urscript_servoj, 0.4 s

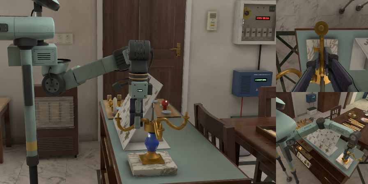R joints 26 111 87 75 69 98 84, 459 -531 166, -2 0 -100, 13 99 -1, 11. Torso joints 618. Base. Camera 139 -1622 515, 28 94 -21, 96 -28 2
servoj([0.4511, 1.9409, 1.5125, 1.3127, 1.2075, 1.7090, 1.4701])
rq_move(232)
set_torso([0.618])
set_base([0.000, 0.000, 0.0000])

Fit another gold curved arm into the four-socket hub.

rq_move(191)
